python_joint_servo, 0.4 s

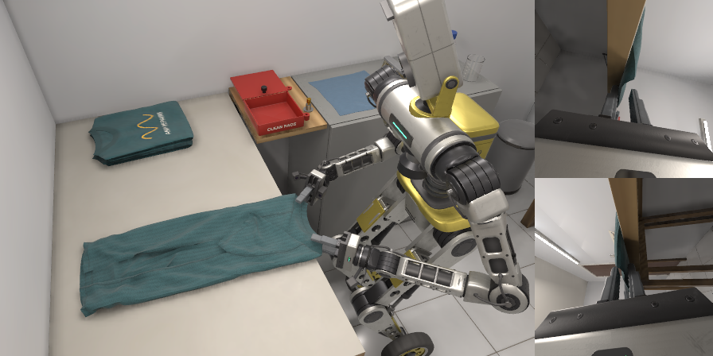R joints -31 7 -2 112 -62 42 -30, 345 -94 785, 73 67 13, 17 1 -99, 16. L joints -22 34 -32 120 -141 -9 65, 350 69 790, 79 -61 0, 0 0 100, 20. Torso joints 336. Base. Camera 673 777 1748, -18 -71 -68, -97 26 -1
right.servo_j([-0.545, 0.118, -0.043, 1.952, -1.086, 0.725, -0.532])
right.gripper.move(0.016)
left.servo_j([-0.388, 0.593, -0.555, 2.086, -2.465, -0.154, 1.142])
left.gripper.move(0.020)
torso.move(0.336)
base.move(0.000, 0.000, 0.000)

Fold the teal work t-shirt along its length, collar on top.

right.servo_j([-0.504, 0.171, -0.085, 1.970, -1.143, 0.632, -0.406])
